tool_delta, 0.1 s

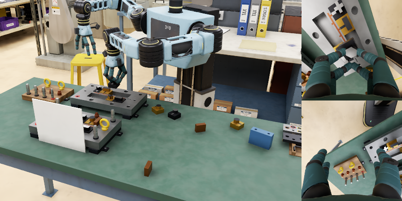R -341 500 1625, 0 100 0, 62 0 -78, 112, tips 19 -66 131, 19 66 131, -19 66 131, -19 -66 131. L -158 578 1394, 4 100 7, 77 -8 63, 17, tips 19 16 130, 19 -18 131, -19 -5 126, -19 5 126. Base. Camera 717, 1 44 90, 100 -1 0

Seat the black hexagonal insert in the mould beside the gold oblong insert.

R500500500t500500500i500500500m500500500r500500500 L516513538500502502485t500476488i500536478m500520487r500480488 B500500500
